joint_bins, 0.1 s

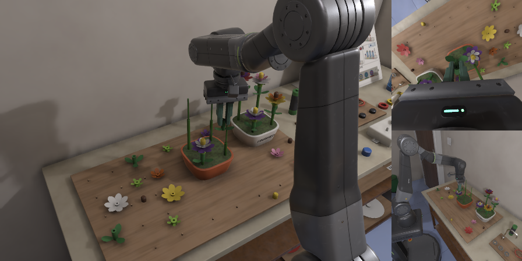R joints -17 28 81 0 70 17, 540 78 246, 0 0 -100, 0 100 0, 12. Torso joints 456. Base. Camera -200 301 794, 78 -15 -60, -19 -98 0

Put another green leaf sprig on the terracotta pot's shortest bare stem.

132 132 121 128 131 124 23 128 128 128 128
